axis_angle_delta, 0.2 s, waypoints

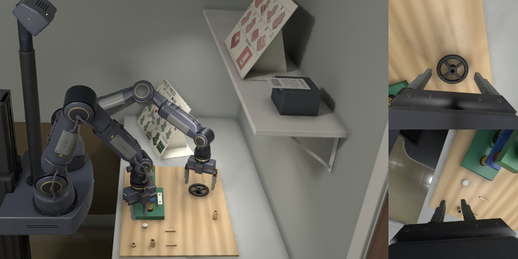R 367 -217 111, 0 0 -100, 87 49 0, 37. L 621 61 55, 0 0 -100, 92 -39 1, 105. Base. Camera 354 -1588 1190, 12 88 -47, 99 -9 8

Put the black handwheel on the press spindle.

right position: 0.0 0.0 0.0; rotation: -0.52 -0.41 -0.75 0.2
left position: -0.1 0.0 -2.4; gripper: 6.5
base: 0.1 0.0 0.0
